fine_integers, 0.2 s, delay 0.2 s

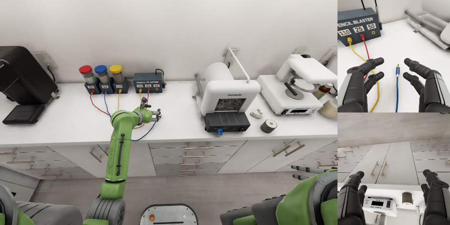R 251 -620 78, 44 -16 -88, 11 99 -12, 126, tips 18 -74 147, 18 74 147, -18 74 147, -18 -74 147. L 592 69 93, 70 -38 -60, -48 -88 0, 44, tips 18 30 147, 18 -30 147, -18 -30 146, -18 30 146. Base. Camera 107 -4 679, 63 -2 -78, -3 -100 0
25125,-61969,7832,1089,26709,-2025,12610,1842,-7385,14667,1842,7366,14673,-1842,7366,14673,-1842,-7367,14672,59193,6941,9291,25519,-6512,12664,4355,1836,3002,14688,1842,-2953,14657,-1842,-3034,14626,-1842,3041,14649,0,0,0

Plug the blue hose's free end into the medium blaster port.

25159,-61941,7840,1086,26712,-2024,12610,1842,-7381,14668,1842,7362,14674,-1842,7362,14674,-1842,-7362,14674,58818,5437,7292,25087,-7441,12333,4393,1835,3084,14652,1842,-2985,14663,-1842,-3021,14629,-1842,3120,14636,-14,11,1
